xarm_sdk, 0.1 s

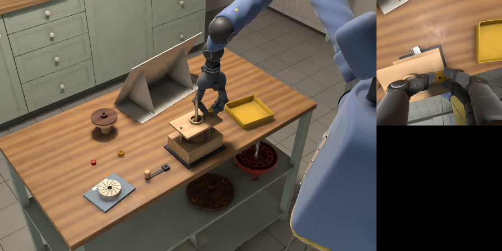R 619 -186 1019, 0 0 -100, -68 -73 0, 15, tips 0 -20 176, 15 17 177, -15 17 177. Camera 24 1093 2122, 36 -67 -64, -87 -49 1
arm.set_servo_cartesian([619.4, -186.3, 1019.1, 180.0, 0.0, -42.9])
arm.set_gripper_position(82)
arm.move_thumb(0.0, -20.1, 175.6)
arm.move_index(15.2, 17.4, 177.1)
arm.move_middle(-15.2, 16.9, 177.1)

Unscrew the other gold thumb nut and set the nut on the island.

arm.set_servo_cartesian([619.9, -186.4, 1018.9, 180.4, 0.0, -47.9])
arm.set_gripper_position(100)
arm.move_thumb(0.0, -22.1, 175.6)
arm.move_index(15.2, 19.4, 177.0)
arm.move_middle(-15.2, 18.9, 177.1)
